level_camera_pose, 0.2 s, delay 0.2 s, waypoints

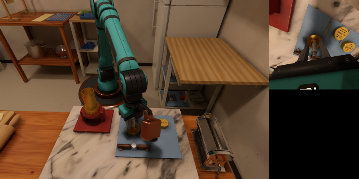R -3 536 417, 0 100 0, 81 0 59, 36. Camera 628, 0 64 77, 100 -1 0
R499634354500600500581500559036

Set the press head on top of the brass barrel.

R499636354500600500581500559036
